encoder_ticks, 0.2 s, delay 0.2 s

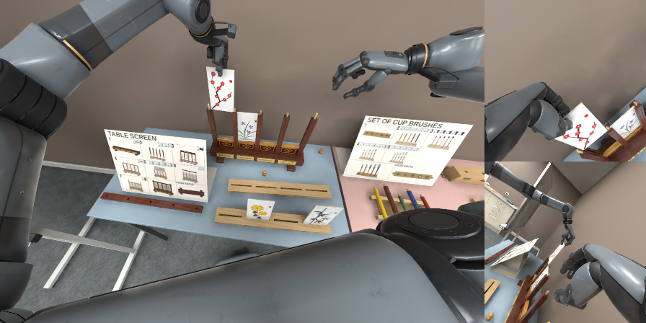R joints 35 115 -59 92 7 66 77, 499 -401 453, 24 43 -87, 44 75 49, 31, tips 17 23 124, 26 70 124, 6 70 124, -13 40 67. L joints 94 34 -65 60 -104 65 -158, 687 -61 453, 7 2 -100, -90 43 -6, 0, tips 17 -39 123, 24 -54 124, 6 -53 124, -14 -43 57. Torso joints 759. Base. Head -12 55. Camera 121 -15 723, 56 -12 -82, -21 -98 0
2452,3353,1372,3100,2127,2795,2919,31,17,23,124,26,70,124,6,70,124,-13,40,67,3113,2430,1304,2733,861,2786,252,0,17,-39,123,24,-54,124,6,-53,124,-14,-43,57,759,0,0,2048,1912,2674

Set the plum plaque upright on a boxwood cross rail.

2452,3354,1372,3101,2128,2795,2919,31,17,23,124,26,71,124,6,70,124,-13,40,67,3099,2438,1305,2744,863,2774,255,0,21,-69,108,22,-36,116,6,-37,114,-13,-43,57,759,0,0,2048,1912,2674
